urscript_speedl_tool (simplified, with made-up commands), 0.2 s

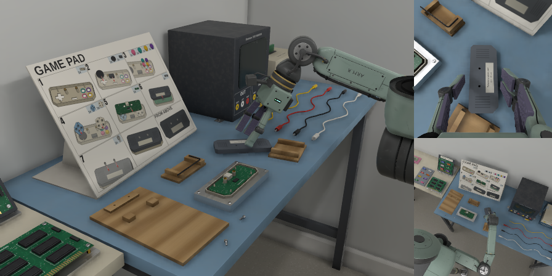R 107 444 1022, -49 87 -2, -9 -3 100, 69. Base. Camera 487, 0 41 91, 100 0 0

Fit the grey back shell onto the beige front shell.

speedl(in_tool([0.004, 0.003, 0.057, 0.03, 0.02, -0.01]), a=5)
rq_move(109)
set_base([0.000, 0.000, 0.00])
